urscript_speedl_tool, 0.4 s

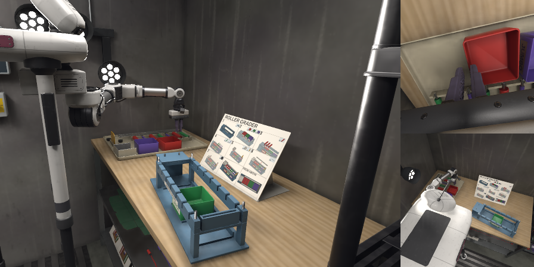R -116 394 1500, 1 100 0, -86 1 -51, 12. Base. Camera 516, 1 27 96, 100 -4 0

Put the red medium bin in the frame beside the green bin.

speedl(in_tool([0.004, 0.000, 0.097, 0.00, 0.00, -0.02]), a=5)
rq_move(226)
set_base([0.000, 0.000, 0.000])
